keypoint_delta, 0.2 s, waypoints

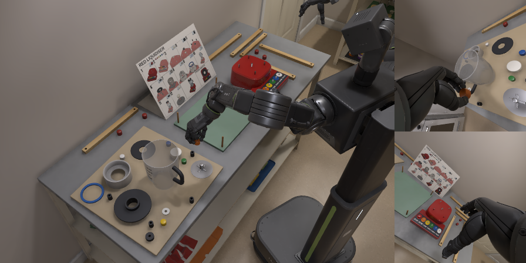R 462 766 1318, 0 100 0, -78 0 63, 81, tips 13 -10 103, 18 89 104, 3 90 105, -11 90 102, -24 88 86. L -14 956 825, 5 98 -20, 97 0 23, 15, tips 12 -26 104, 20 -54 105, 5 -54 105, -9 -36 47, -18 -35 43. Base. Camera 2051, -1 74 67, 100 1 0

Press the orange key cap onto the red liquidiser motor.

R501500500498500499498499499t500500500i500500500m500500500r500500500 L500500499485501497513501504t501490497i499504499m500505499r501501501l501501501 B544438556
